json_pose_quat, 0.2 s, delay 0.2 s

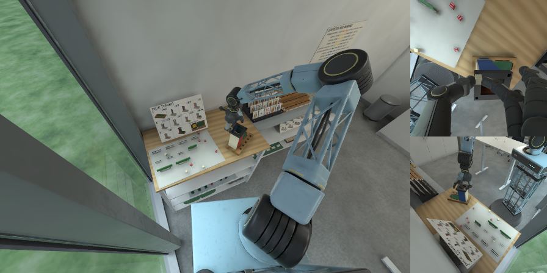R 706 -53 250, 5 -6 -100, 71 -70 8, 9, tips 0 -18 174, 30 95 176, 0 15 176, -30 95 176. Camera 14 196 1087, 60 -6 -80, -10 -100 0
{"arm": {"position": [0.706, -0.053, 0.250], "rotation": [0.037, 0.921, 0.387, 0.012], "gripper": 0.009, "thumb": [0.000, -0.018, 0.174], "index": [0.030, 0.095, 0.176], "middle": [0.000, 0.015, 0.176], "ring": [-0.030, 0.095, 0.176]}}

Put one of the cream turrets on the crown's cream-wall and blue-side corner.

{"arm": {"position": [0.706, -0.054, 0.240], "gripper": 0.000, "thumb": [0.000, 0.009, 0.161], "middle": [0.000, -0.026, 0.151]}}
